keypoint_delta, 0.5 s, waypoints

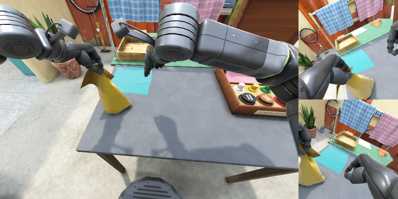R -12 257 344, -27 96 11, 7 -10 99, 0, tips 15 43 124, 17 54 126, 7 44 68, -10 41 61, -21 40 55. L -187 258 356, 28 96 8, -8 10 -99, 0, tips 16 -45 123, 16 -60 124, 7 -45 63, -11 -43 56, -22 -42 51. Base. Head 5 42. Camera 1282, -1 77 64, 100 1 0

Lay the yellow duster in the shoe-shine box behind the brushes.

R506510500483498466489491535t500465501i498533501m500500506r500500502l501498503 L500495500499500496500499505t500498499i500503499m500500500r500500500l500500500 B500500500
